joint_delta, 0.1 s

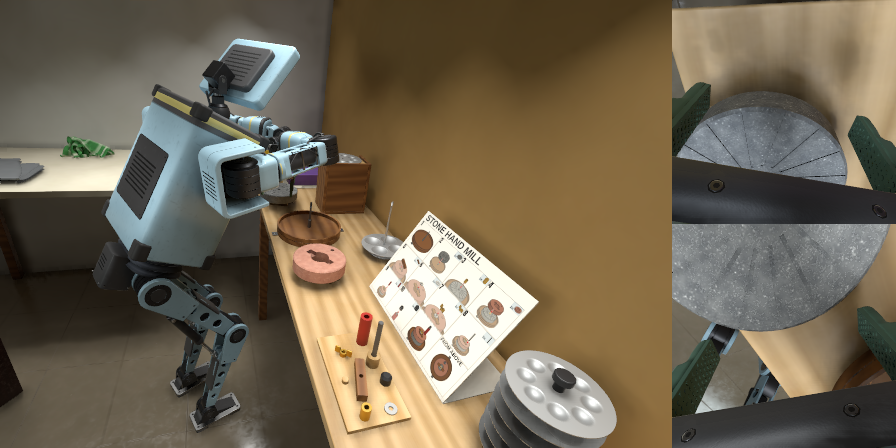R joints 124 -3 -102 90 -83 78 -139, 414 96 879, -1 -1 -100, 77 -64 0, 110. L joints 116 44 -93 100 87 -86 -74, 527 228 880, 1 0 -100, 77 -64 0, 110. Torso joints 390. Base. Camera -388 -1089 1476, 63 63 -45, 74 -66 11

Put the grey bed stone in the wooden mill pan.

R476492482484476480496500 L478497485503477528509500 B500500500
